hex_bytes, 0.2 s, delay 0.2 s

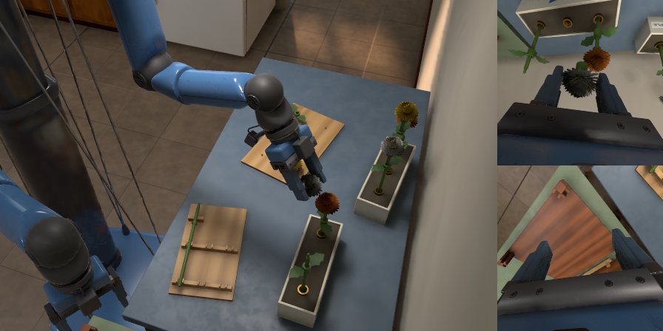R -278 838 388, 5 100 -5, 80 -1 61, 94. L 125 798 653, 44 82 -37, 65 -1 76, 52. Base. Camera 1048, 0 75 66, 100 0 0

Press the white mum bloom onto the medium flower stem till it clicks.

8008008008008008000006766698DC9077FE97F7FB800800800
